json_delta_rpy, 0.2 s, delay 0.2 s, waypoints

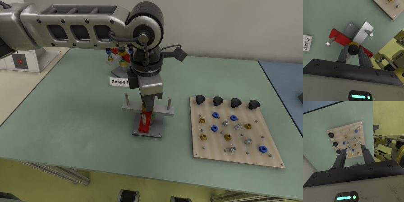R 330 -300 1052, 0 0 -100, -100 0 0, 47. L 363 48 928, 0 0 -100, -95 -32 0, 31. Base. Camera 115 9 1243, 62 7 -78, 12 -99 0

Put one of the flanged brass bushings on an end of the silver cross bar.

{"right": {"position": {"x": 0.4, "y": 0.4, "z": 0.0}, "rotation": {"roll": -0.5, "pitch": -0.2, "yaw": 0.0}, "grip": 0.42}, "left": {"position": {"x": -0.3, "y": 0.5, "z": 0.0}, "rotation": {"roll": 0.0, "pitch": 0.0, "yaw": -10.5}, "grip": 0.23}, "base": {"forward": -0.4, "left": 0.0, "turn_left": 0.0}}
